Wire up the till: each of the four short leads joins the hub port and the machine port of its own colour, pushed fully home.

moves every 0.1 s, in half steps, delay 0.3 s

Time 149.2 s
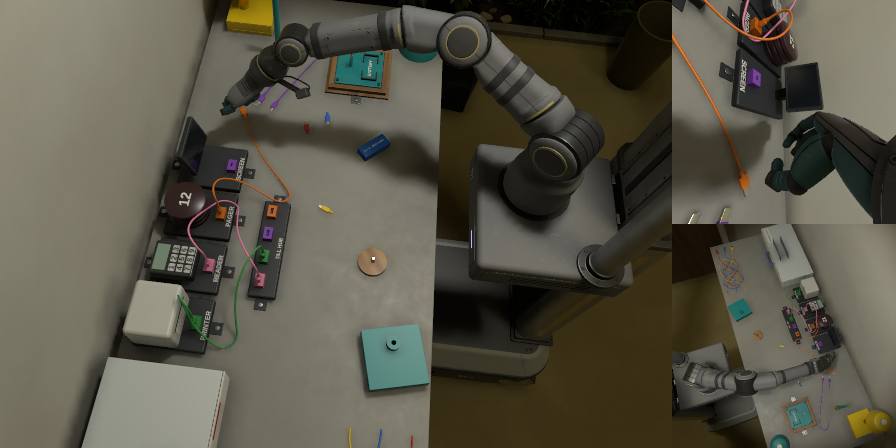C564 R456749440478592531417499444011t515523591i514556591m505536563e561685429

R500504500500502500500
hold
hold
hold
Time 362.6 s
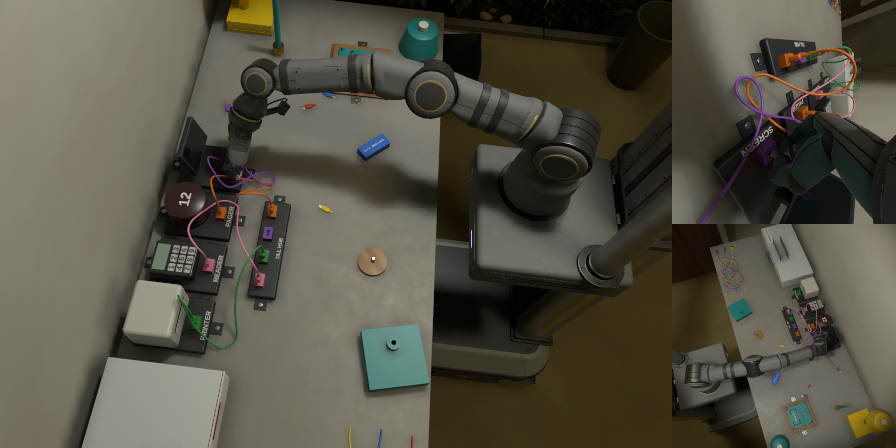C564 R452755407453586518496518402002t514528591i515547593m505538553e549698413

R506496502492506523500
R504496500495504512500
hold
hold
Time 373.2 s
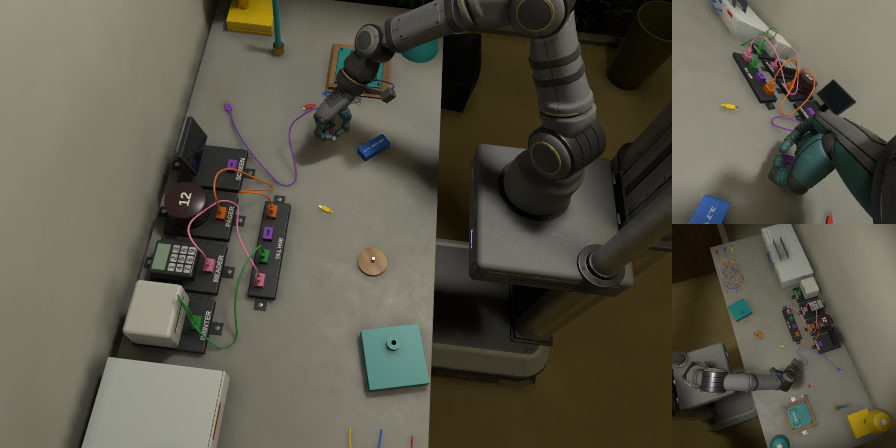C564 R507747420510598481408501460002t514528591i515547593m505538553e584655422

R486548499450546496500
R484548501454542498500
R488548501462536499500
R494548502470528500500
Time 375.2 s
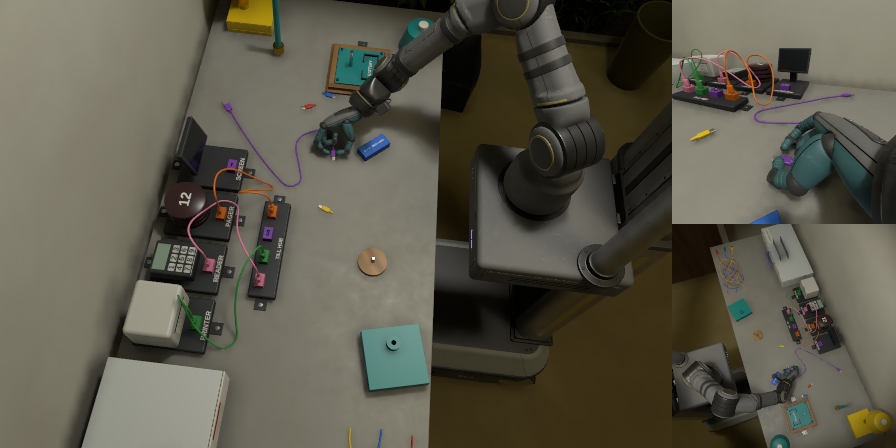C564 R507763419492571430401500511006t514525591i515550592m505537554e585671441

R506484554m500500502
R503496540m500500502
hold
hold
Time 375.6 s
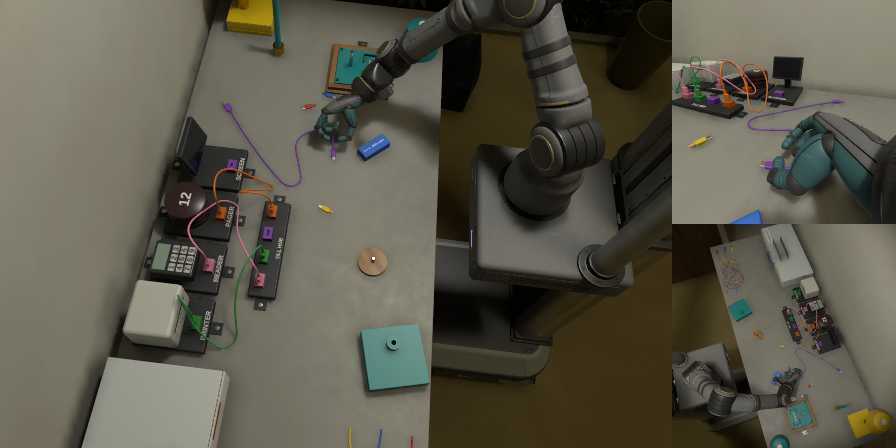C564 R508757424492571430401500511007t514526591i515553592m505536560e587667438

hold
hold
R500500500
hold
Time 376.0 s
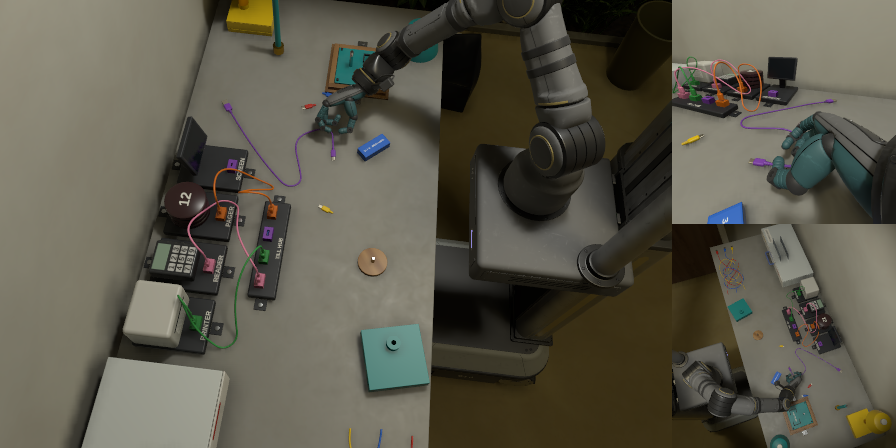C564 R508756429492571430401500511006t514526591i515553592m505536562e587668439

hold
hold
R499504486498496500500
R498510470498490500500
R497516460498486500500
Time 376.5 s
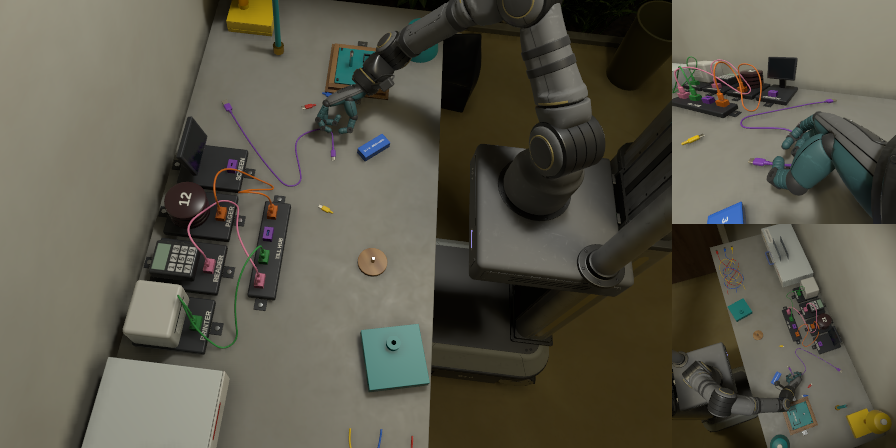C564 R508756429492571430401500511006t514526591i515553592m505536562e587668439

R495520458500482500500
R495526462500482500500
R495530468500482500500
R498530478
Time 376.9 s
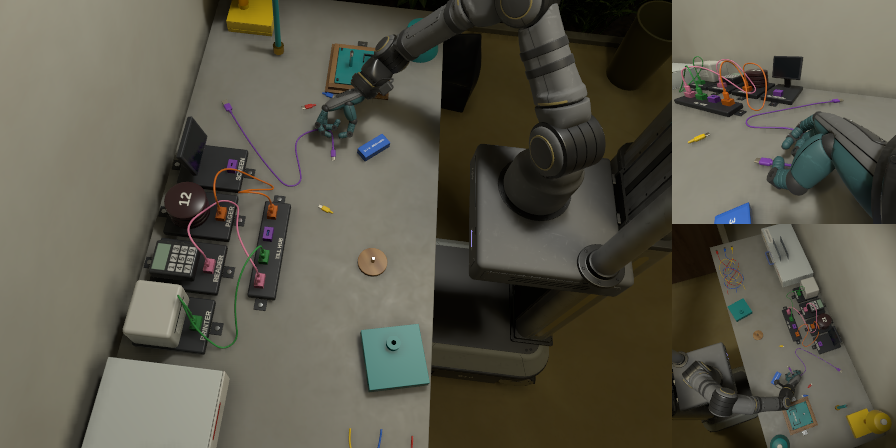C564 R508757426494571429400500508006t514526591i515553592m505536562e586669439

R499526488
R500522496
R500518498
hold
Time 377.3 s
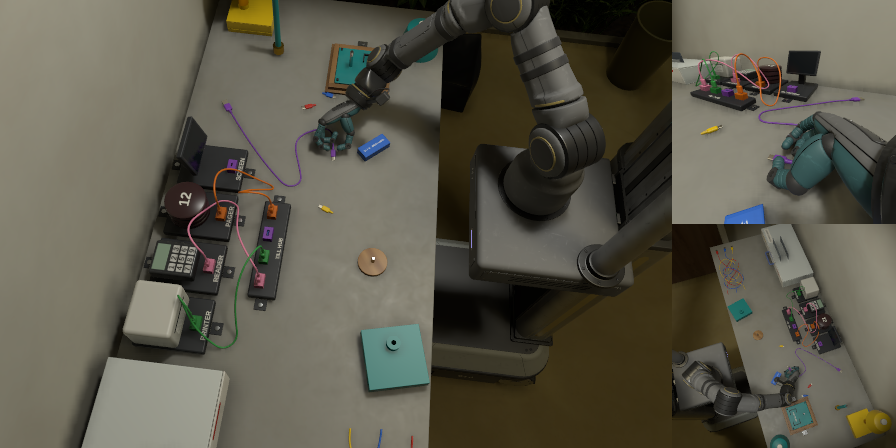C564 R508762420501570429400500498006t514526591i515553592m505536562e582672440

hold
Rm500501501
hold
hold
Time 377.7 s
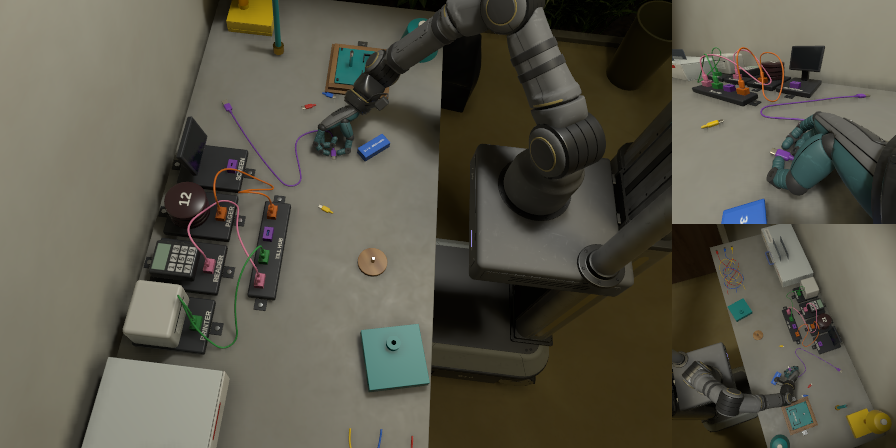C564 R508764420502570429400500497006t515526591i515553592m505536562e581674441

Rm500501502
hold
hold
Rt500504500i501495500m500500501
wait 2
Rt500499500i499500500
Rt500506496i501494496m499500500
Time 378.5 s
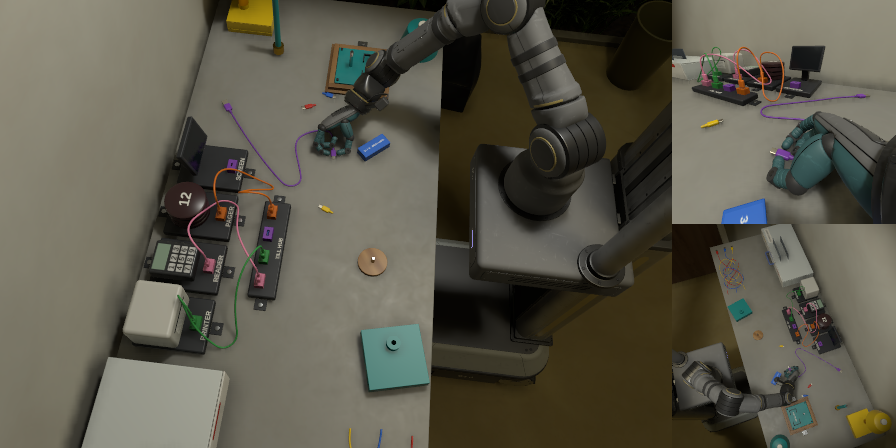C564 R508764420502571429400500497005t515527590i515552591m505537561e582674441

Rt501513493i503488492m500500498
Rt502517489i504484489m500500497
Rt502518490i504483490
Rm500500497
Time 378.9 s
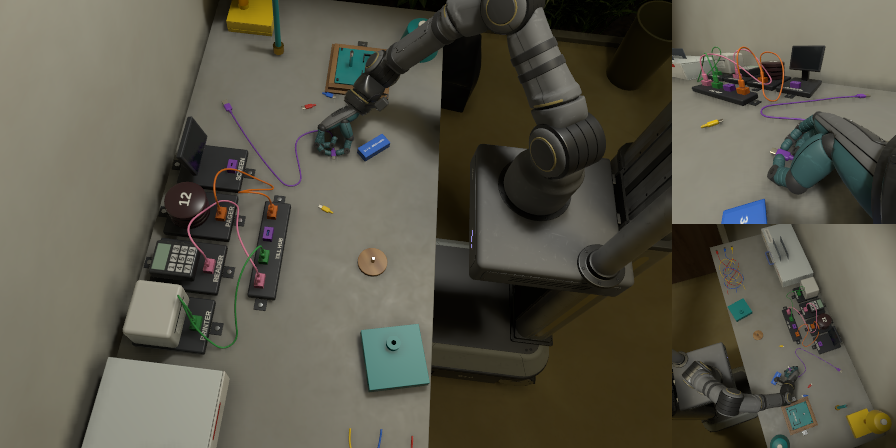C564 R507765419502571429400500497001t515529590i515549591m505537560e581674441

hold
Ri504484489m500500497
hold
hold
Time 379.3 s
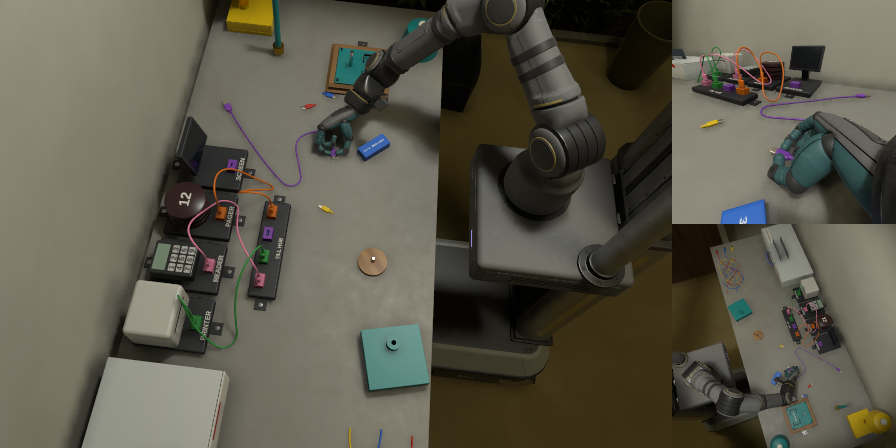C564 R507765420502571429400499497001t516529590i515548591m505537557e581674441

Rm500501498
R500490500
R500466500
R496430498508496499500
R492394497520486500500t501514492i503487492m500500499
R483374493534476503500t500510494i502490494
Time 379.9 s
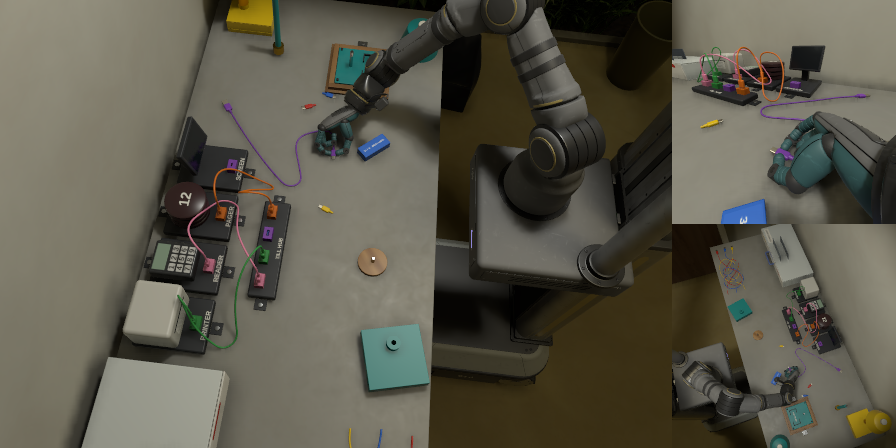C564 R507764420502571429400500497001t516529590i515548591m505538553e581674441

R477370488548468504500t500512493i502488493
R471376484559462507500t501514492i503487492
R466386483563458511500t501515490i503485490
R462396481563456513500t502517489i502483488
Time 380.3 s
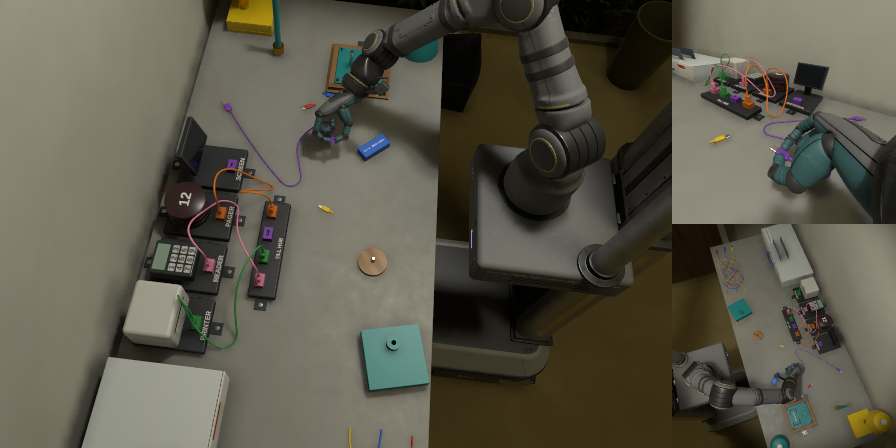C564 R506749419506578438401500490001t516529590i515548591m505538553e583665434

R458406481564456517500t501513492i503487492
R454416480564456519500t500509495i502491495m500501499
R452426480562456521500t500507496i502492496
R448436478562458523500
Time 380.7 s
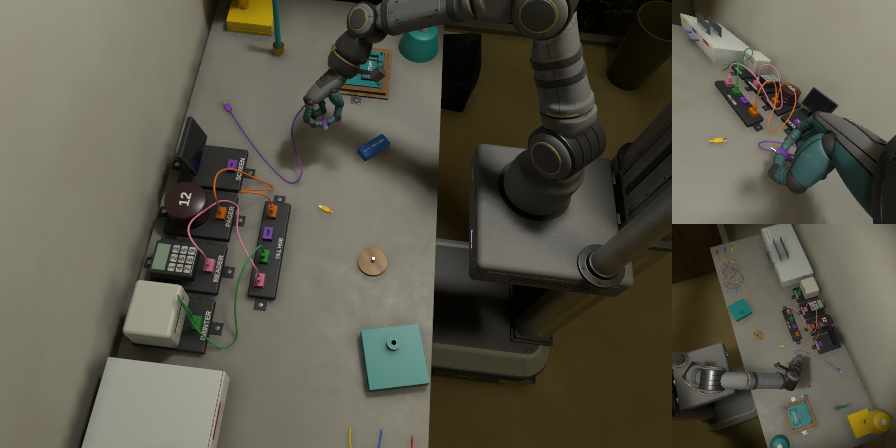C564 R501732418512594469405501468001t516530590i516548591m505538552e585654420

R446446478560458527500m500500501
R444456479561458529500
R444466479559458533500i500491495
R442476479557458535500t501508496
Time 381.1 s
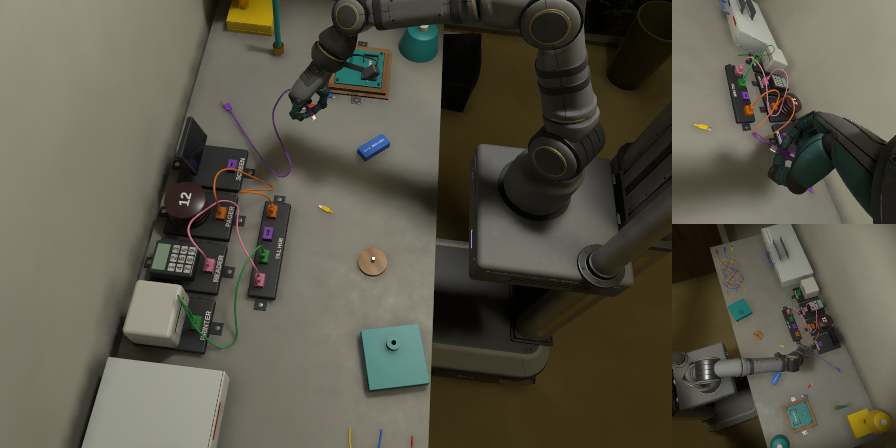C564 R494721416504600504415505448002t515529590i517548591m505539552e585651412

R442486479555458538500t501510495i501490494
R440496479553456538500t501509496i502492495
R434506479549454538500
R422526480539448531500t501508497i502492496
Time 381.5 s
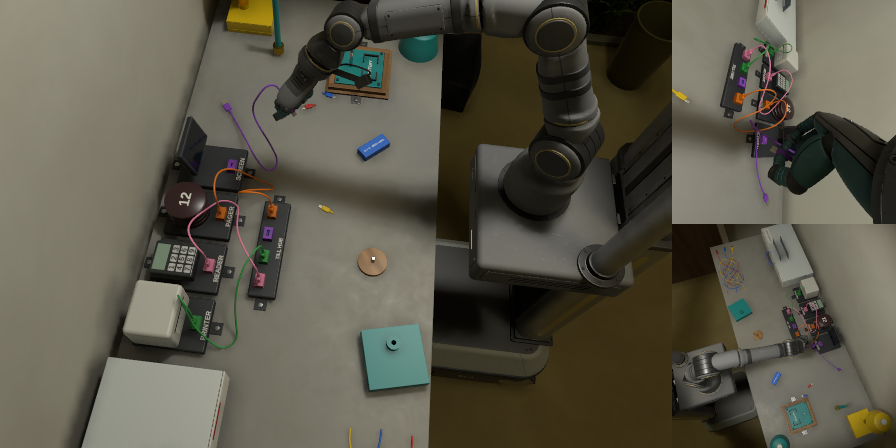C564 R484716414483593533427511433002t515529590i515548591m505538553e584650407

R408548481528438518500
R400574484519432506500t501509496i501491495
R401600486514428499500t501511494i500490493
R415618491510432497500t502512493i501488492
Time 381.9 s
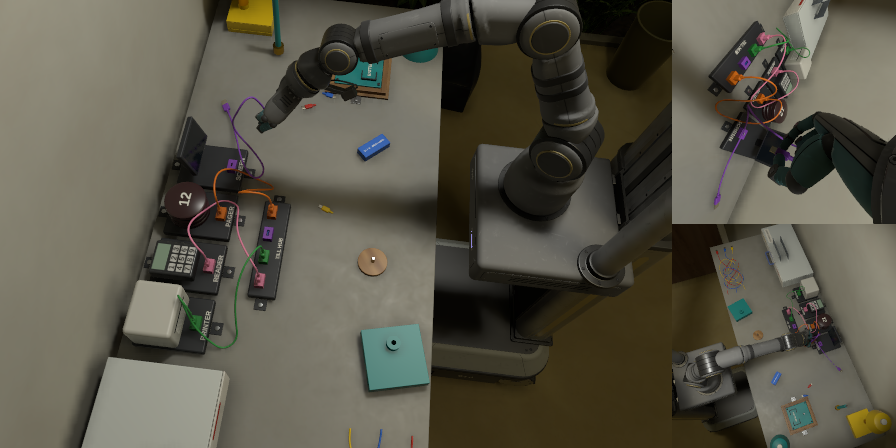C564 R473717410457577547444517419002t515529590i517548591m505538553e582651407

R433624495506438500500t502514492i501486491
R454618500504452500500t502516490i503485490
R468602503t502518489i504484489
R480576502
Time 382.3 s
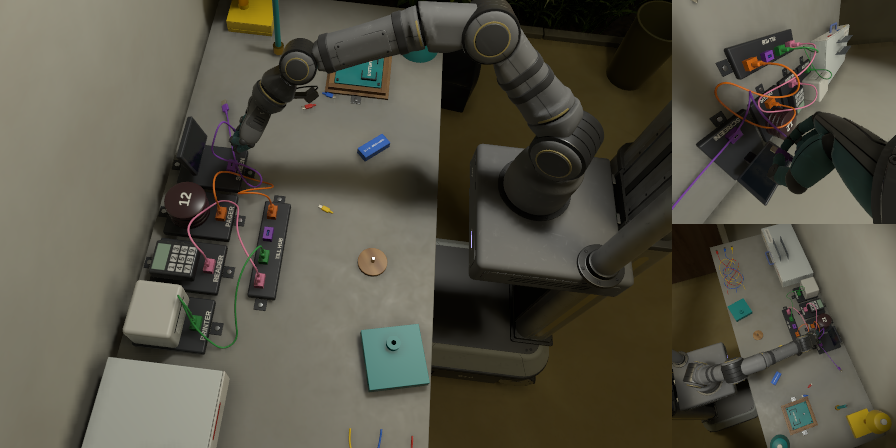C564 R459729408443574536472524407002t516529590i515548591m505538553e566666417

R490546501500494500500t502516491i503485490
Rt501512494i502489494m500500499
Rt500507496i501493496
hold
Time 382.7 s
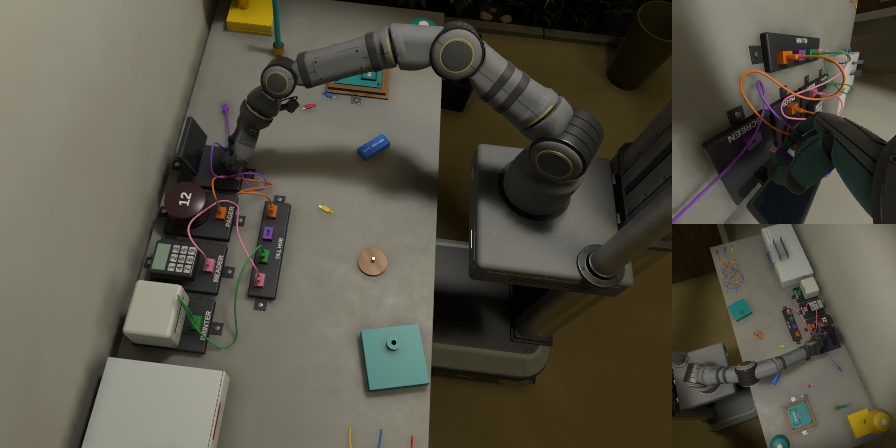C564 R452747408437574524492525404002t516529590i515548591m505538553e557683421

Ri500492495
Rt501508496m500500501
hold
hold
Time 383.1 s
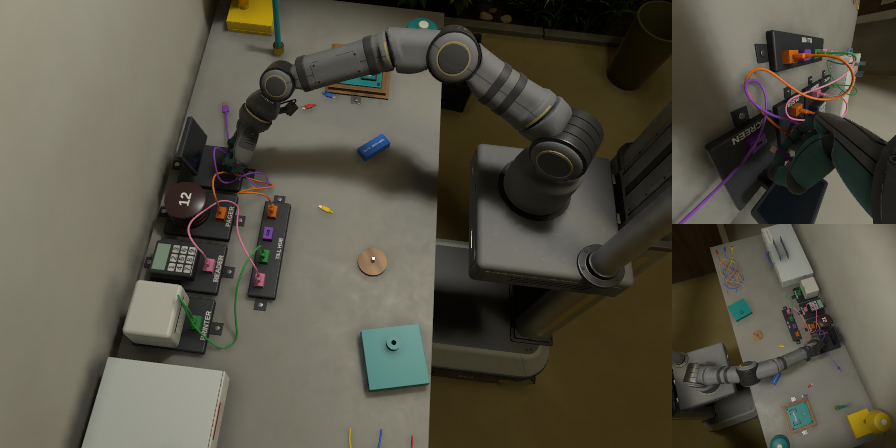C564 R452749408437574524493525403002t516529590i515548591m505538552e556685422

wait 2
R500502500500500502500
R500510500501494510500
R502518500500488520500
R502524502500484528500
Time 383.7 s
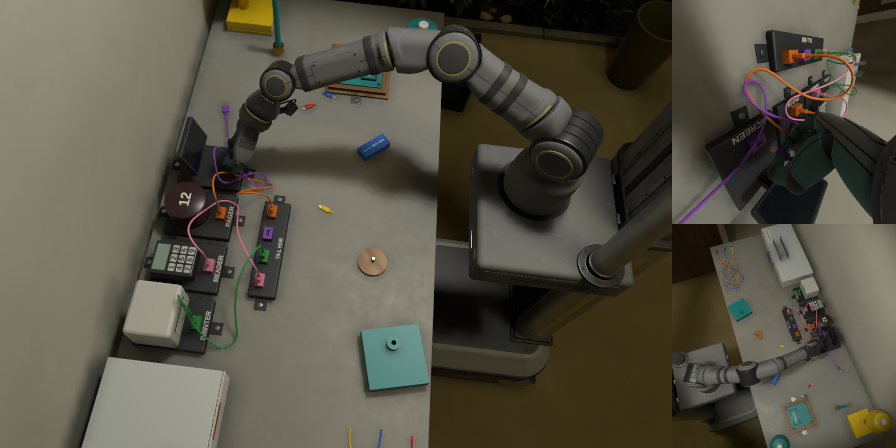C564 R452749408437574524493525403002t516529590i515548591m505538553e556685422

R502526502498482530500
R500518502500486524500
hold
hold
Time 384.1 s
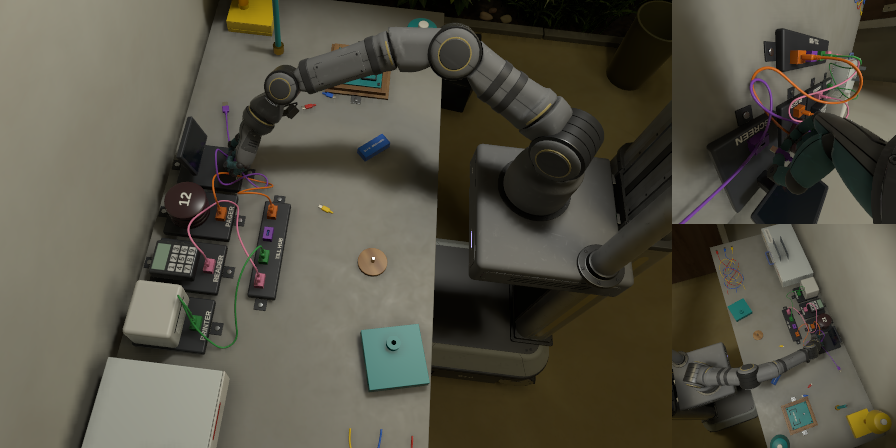C564 R452751407430569521496525403002t516529590i515548591m505538553e558686425

hold
hold
hold
hold
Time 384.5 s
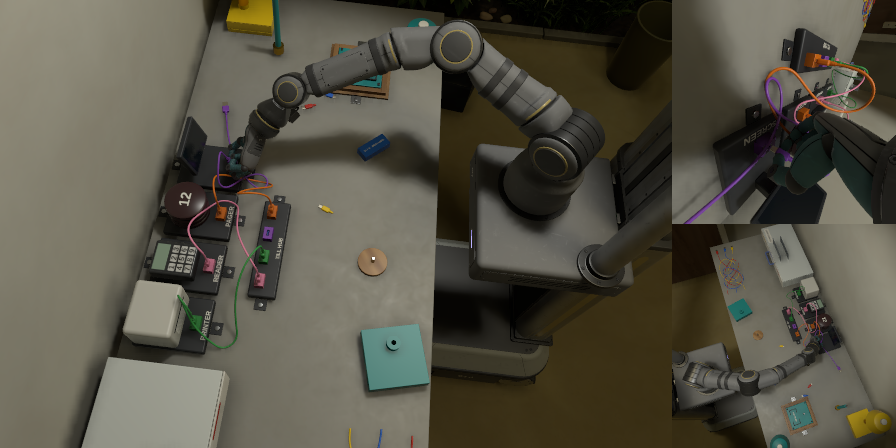C564 R451753407423561516499525403002t516529590i515548591m505538553e560689430

hold
hold
R502500502
R502502502
R502504502
hold
R500504500
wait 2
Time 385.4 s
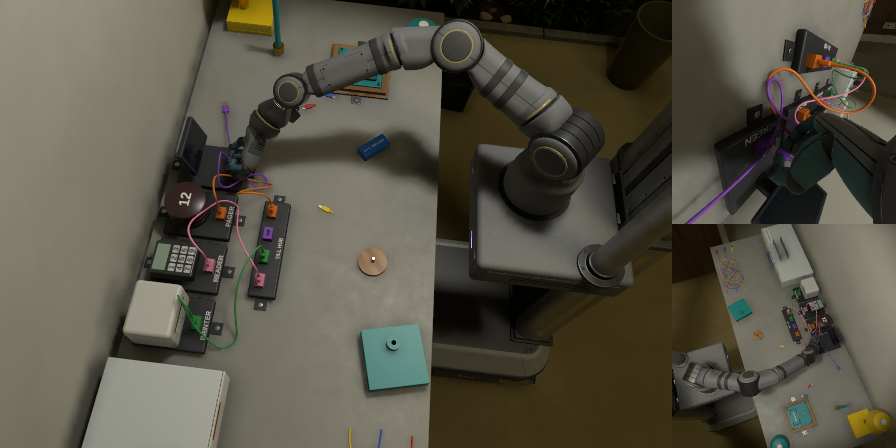C564 R452753407422561516499525403002t516529590i515548591m505538553e560689430

hold
hold
Rt500510495i502491495
Rt500512494i502489494
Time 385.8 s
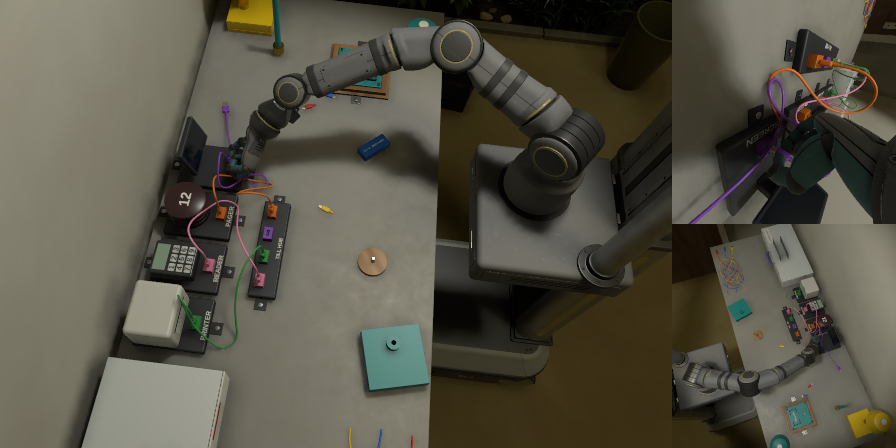C564 R452754407422561516499525403002t516529590i515548591m505538553e560690430

Rt500514493i502488493
Rt501515492i502486492
R500500502t502517490i501484490
Rt502513493i502487492
Rt501509496i501491495m500500499
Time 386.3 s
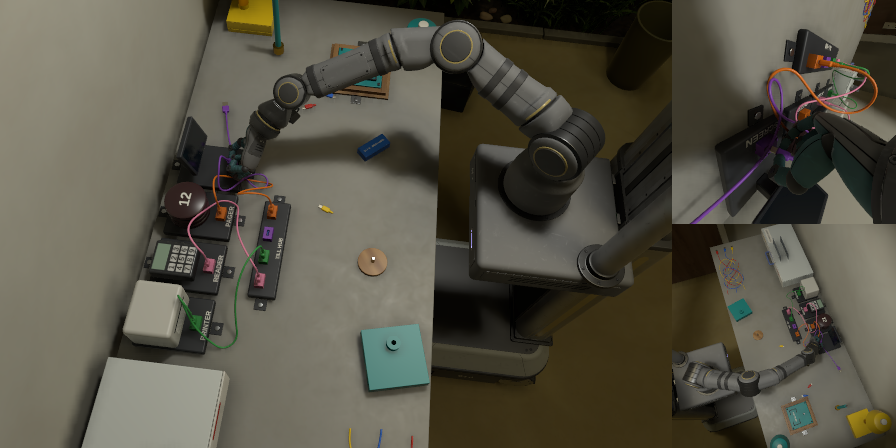C564 R452754407422561516499525403002t515529590i517548591m505538553e560690430

hold
Ri502491495
R498498500496502502500
R498498500490504503500
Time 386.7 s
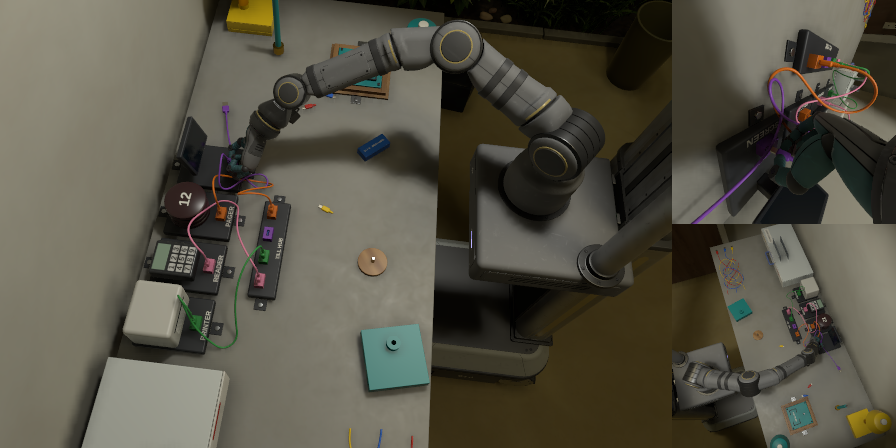C564 R452754407422561516499525403002t514529590i515548592m505538553e560690430

R498498500486506501500
R500500502486506501500
R500500502490504501500
hold
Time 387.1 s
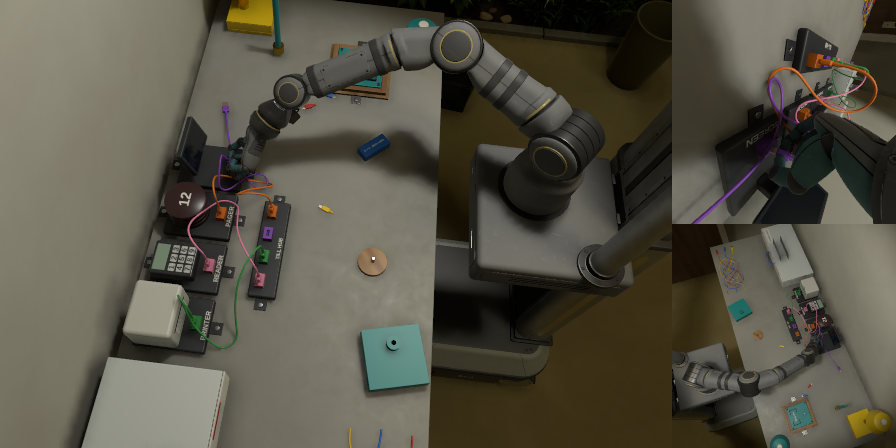C564 R452754407422561516499524403002t514529591i516548592m505538552e560690431

hold
hold
hold
hold
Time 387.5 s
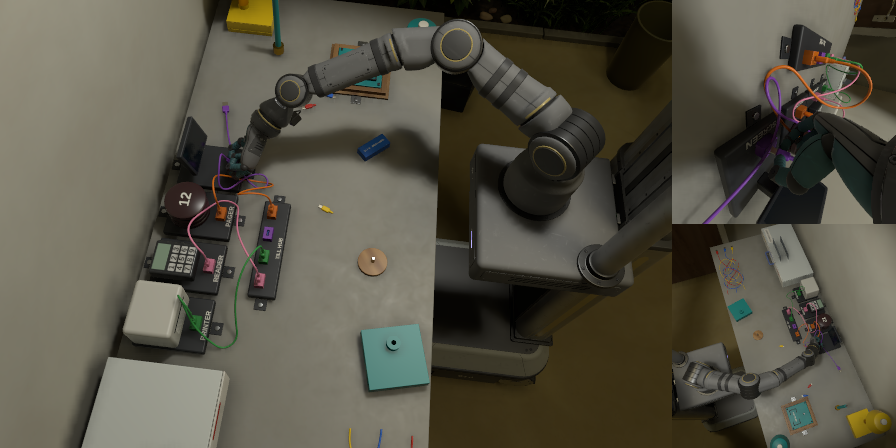C564 R451754408422561514496517402002t514529590i516548592m505538552e561692432

hold
R500500498
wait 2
R500500498
hold
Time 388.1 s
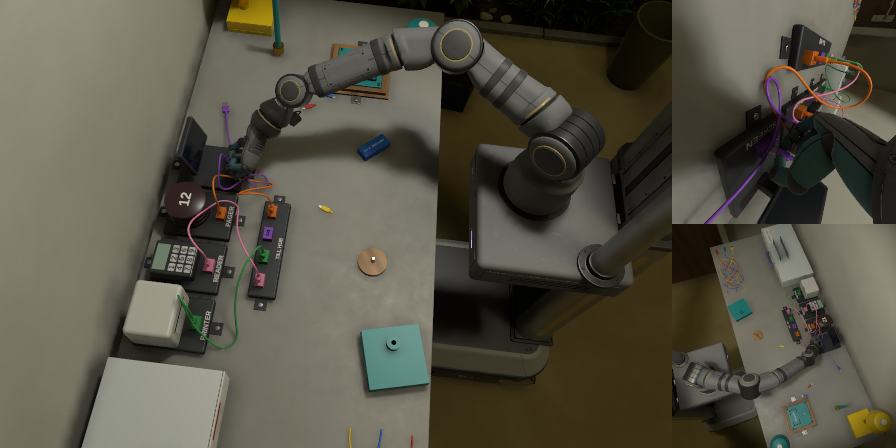C564 R451754407422561514496517402002t514529590i516548592m505538552e561692432

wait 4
R502500500494502504500
R502500500489504509500
R502500502481506514500
R502500502479506514500t502511494i501489494m500500501
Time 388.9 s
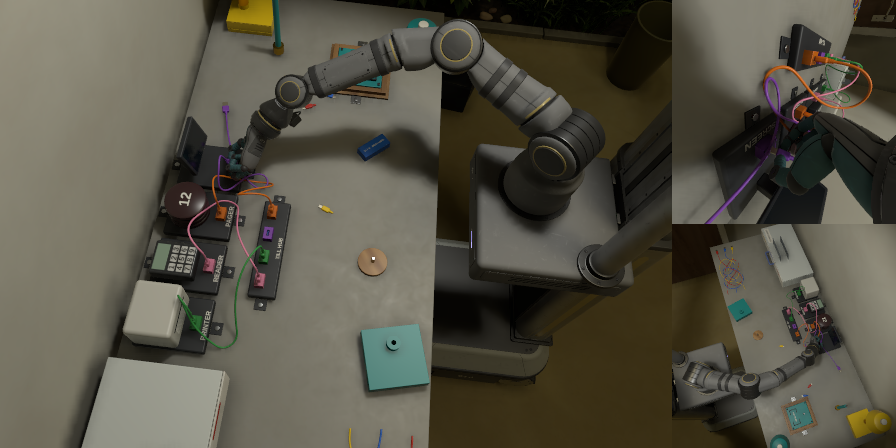C564 R451754407422561514496517402002t514529590i516548592m505538552e560692432

R502500502483504511500t503513493i502488492
Rt503515492i501486491
Rt504517490i499486490
Rt503516491
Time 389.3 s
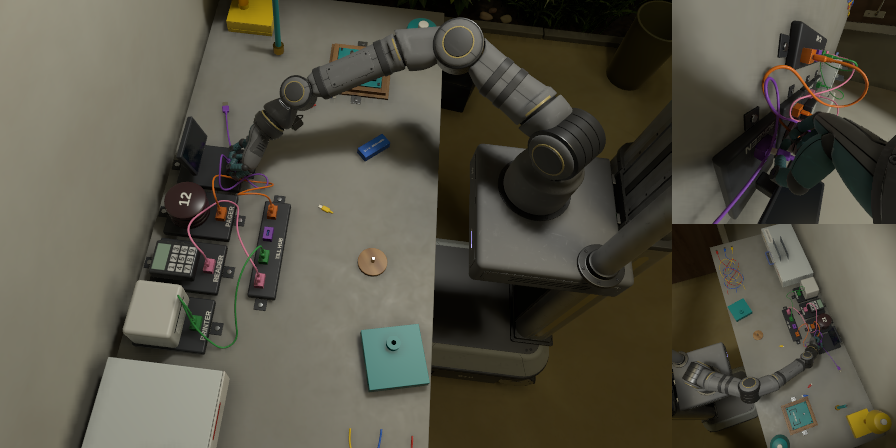C564 R452754407419558511492509401002t514529590i518548592m505538552e563695436

Rt503512494i503489493m500500499
Rt503509496i502491495
hold
hold
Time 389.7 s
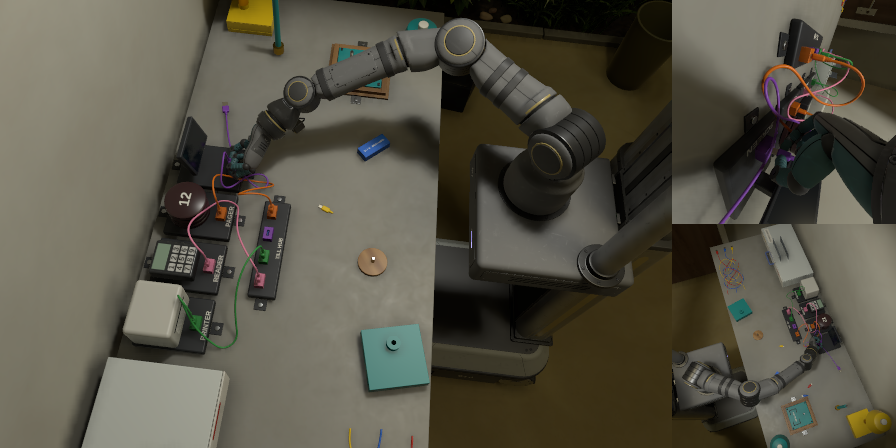C564 R452754407418556510491505400001t513529590i515548592m505538553e564698438

R500500502
Rt502512494i501489493m500500501
Rt503514493i502487492
R500502504t503515492i501486491
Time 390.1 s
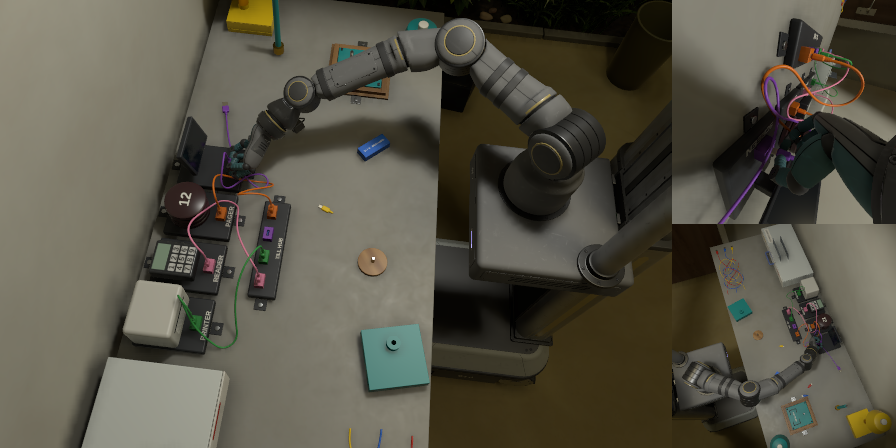C564 R452754407418556510491504400002t514529590i516548592m505538552e564698438

Rt503517490i500484489
Rt503513493i502487492
Rt502511495i501490494m500500499
Rt502510496
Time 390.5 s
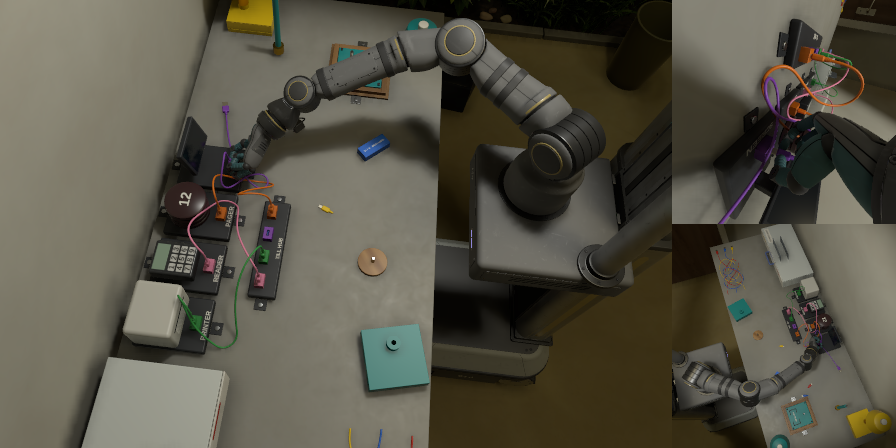C564 R452754407418556510491504400002t514529590i516548592m505538553e564698438

Rt502511495
Rt502510496
Rt502512494i502489493m500500501
Rt503514493i503487492
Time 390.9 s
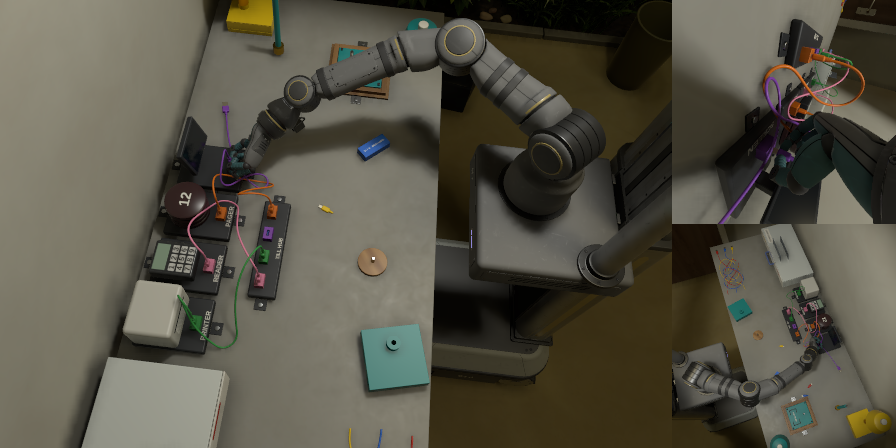C564 R452754407418556510491504400002t514529590i515548592m505538552e564698438

Rt503515491i502485490
Rt503517490i501484489
Rt503516491
Rt503512494i502488493m500500499
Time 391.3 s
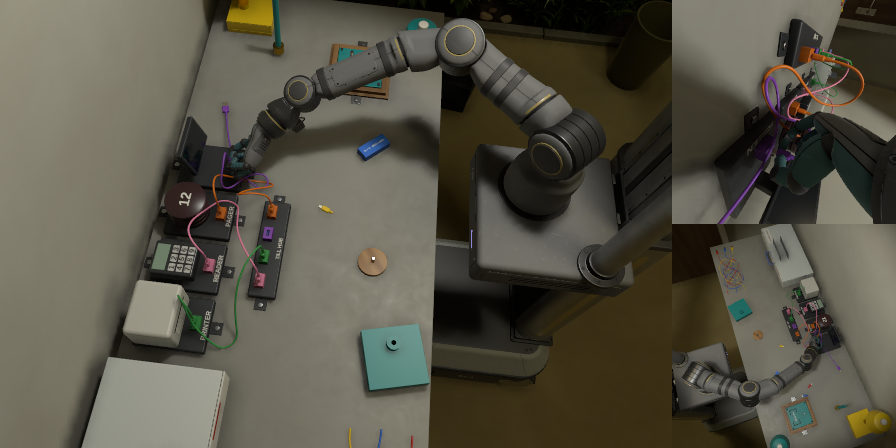C564 R452754407418556510491504400001t514529591i518548592m505538552e564698438

Rt503509495i502490494
hold
R498502500
Rt502512494i500489493m500500501
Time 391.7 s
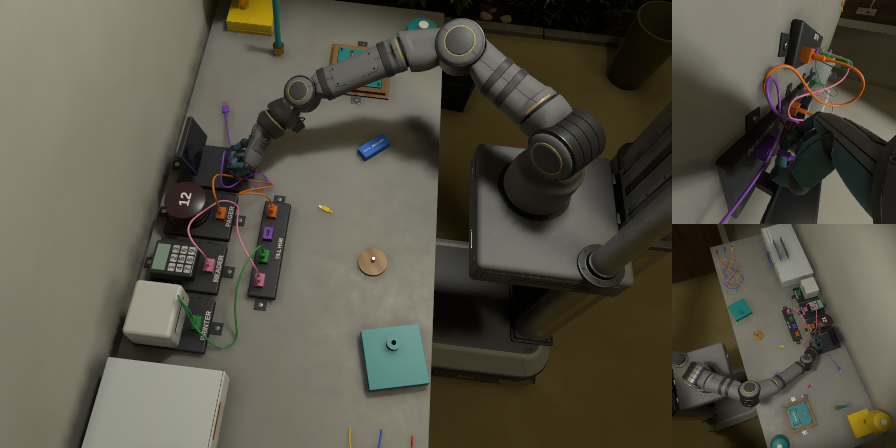C564 R452754408418556510491504400001t513529590i515548592m505538553e564698438

Rt502514493i499487492
Rt503515492i501486491
hold
hold
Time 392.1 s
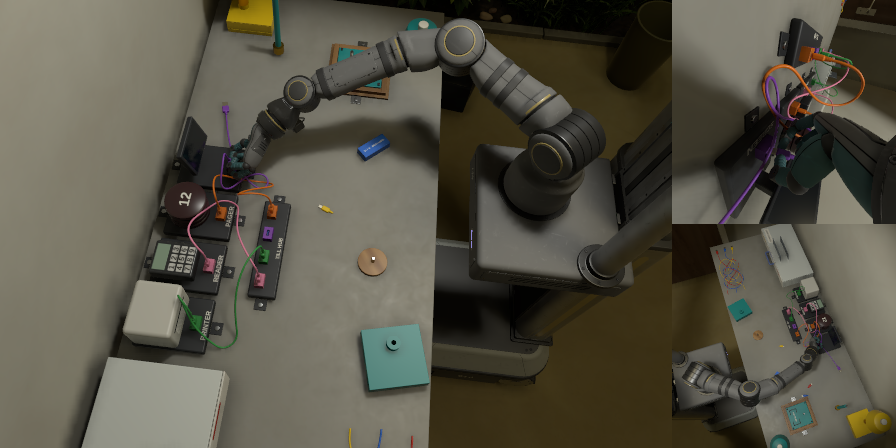C564 R452754407418556510491504400002t514529590i518548592m505538552e564698438

Rt504517490i504484489
Rt504519489i504483488
Rt504519488i504482487
hold
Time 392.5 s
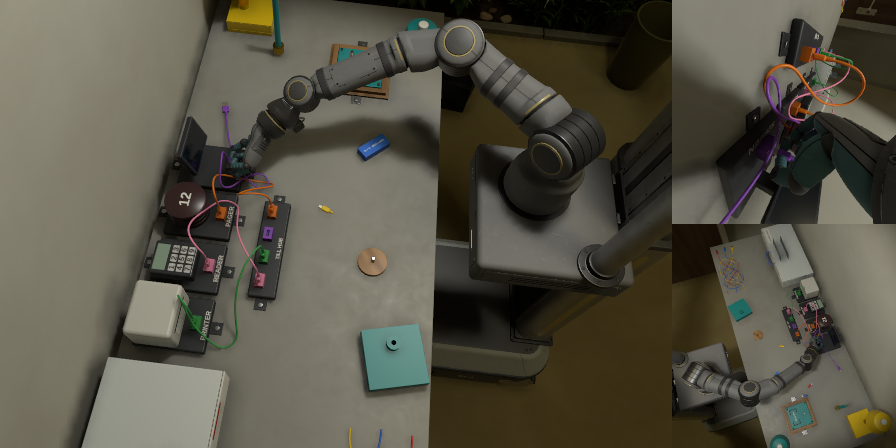C564 R452754408418556510491504400001t513529590i515548592m505538553e564698438

hold
R500502500496500502500
R500502500492502503500
R500502500488502505500
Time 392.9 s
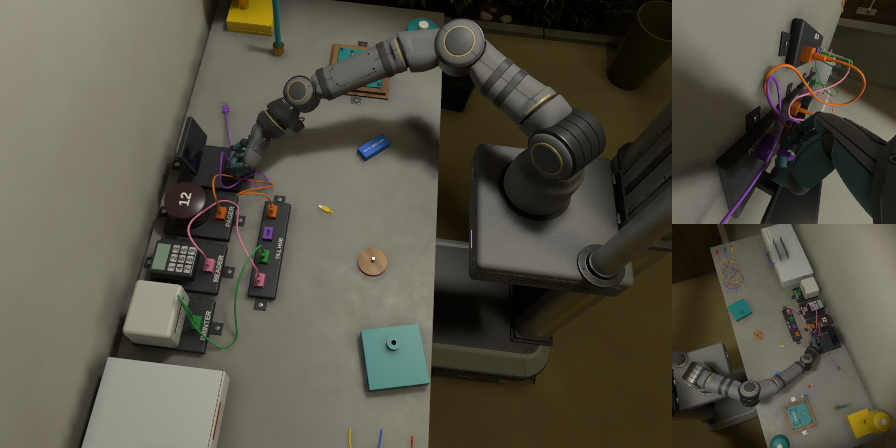C564 R452754408418556510491504400001t513529590i515548592m505538553e564698438

R500502500484502505500
R500502500482502505500
R500502502482502505500
R500502502482500505500
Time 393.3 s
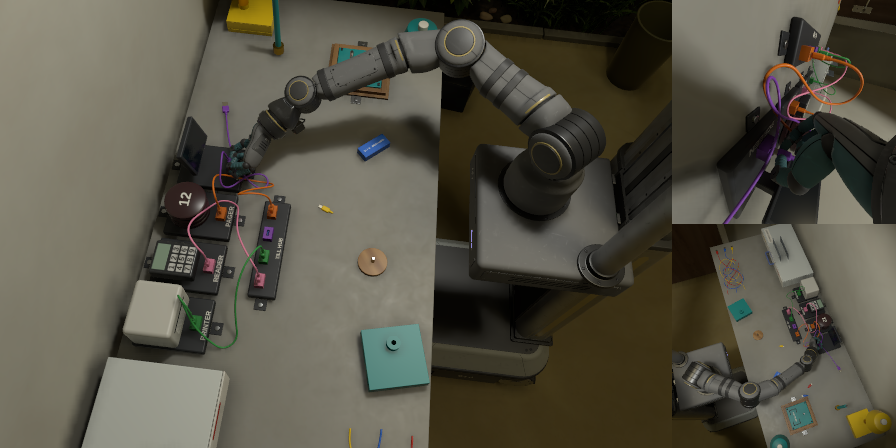C564 R452754408417555508491501400001t513529590i516548592m505538553e565700439

R500502502482500505500
R500502502486500505500
R500502500
hold
